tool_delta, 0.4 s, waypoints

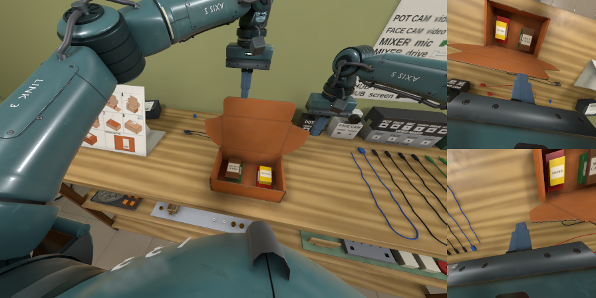R 308 305 400, 0 100 0, -98 0 20, 0. L 64 190 438, -1 100 1, -98 -1 19, 0. Base. Head 12 44. Camera 506, 0 69 72, 100 0 0

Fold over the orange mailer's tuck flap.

R498500502500500500501 L537500528500501500500 B500500500
